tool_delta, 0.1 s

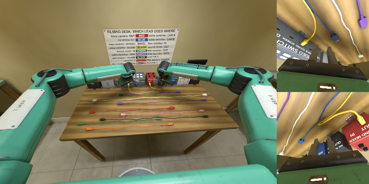R 215 482 607, 25 91 34, -80 -1 60, 28. L -120 484 581, -29 91 30, -71 1 -71, 28. Base. Head -4 43. Camera 561, 0 69 73, 100 0 0

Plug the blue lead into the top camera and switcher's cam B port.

R490479506508500517500 L500508500492500483500 B500500500
